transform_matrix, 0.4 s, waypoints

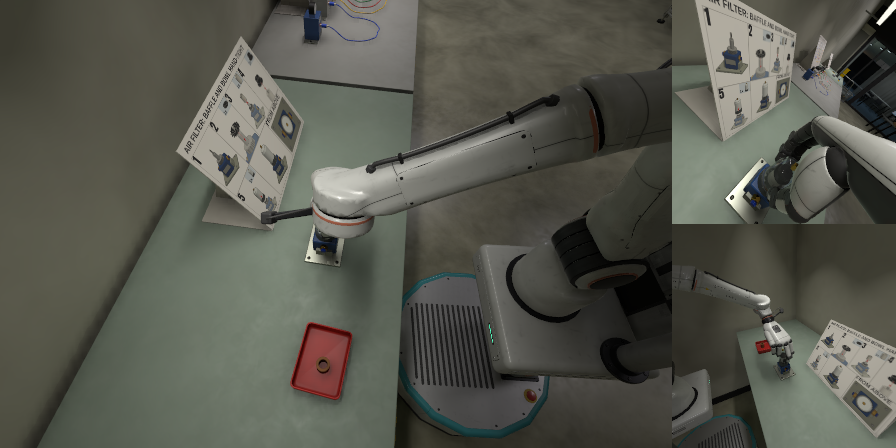R 576 -87 110, 0 0 -100, 11 -99 0, 39, tips 23 36 176, 34 97 178, 9 96 177, -15 61 79, -31 59 72. Base. Camera 543 300 722, 2 -53 -85, -100 -5 1
matrix: 0.994 0.108 0.004 0.576 0.108 -0.994 0.000 -0.087 0.004 0.001 -1.000 0.110; gripper: 0.039; thumb: 0.023 0.036 0.176; index: 0.034 0.097 0.178; middle: 0.009 0.096 0.177; ring: -0.015 0.061 0.079; little: -0.031 0.059 0.072
base: 0.000 0.000 0.000

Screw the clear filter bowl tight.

matrix: 0.745 -0.667 -0.008 0.577 -0.667 -0.745 -0.002 -0.088 -0.004 0.007 -1.000 0.111; gripper: 0.025; thumb: 0.026 0.072 0.164; index: 0.032 0.080 0.173; middle: 0.009 0.081 0.172; little: -0.030 0.059 0.072
